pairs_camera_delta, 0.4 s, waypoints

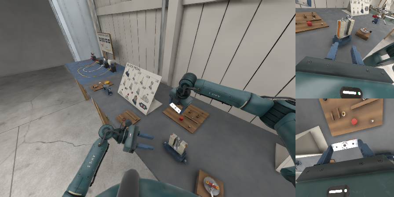R 169 52 595, -3 60 80, 62 64 -46, 78. L 15 211 472, 94 29 17, -5 62 -78, 40. Base. Camera 547, 0 -80 -60

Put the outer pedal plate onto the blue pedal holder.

R: position x=-16 y=+38 z=-105 rotation rx=-2.6 ry=-1.5 rz=-2.2 grip=-10 | L: position x=+0 y=+0 z=+0 rotation rx=+0.0 ry=-0.1 rz=+0.0
